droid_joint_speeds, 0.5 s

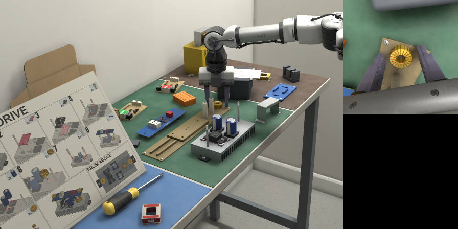R joints 32 102 -101 78 -76 82 81, 839 68 21, 0 -1 -100, -60 -80 0, 50. Torso joints 615. Base. Camera -306 831 697, 79 -41 -46, -49 -87 -7

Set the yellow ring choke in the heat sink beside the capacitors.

[0.00, 0.01, 0.01, 0.00, 0.01, 0.01, 0.00, 0.73, 0.000, 0.000, 0.000, 0.000]
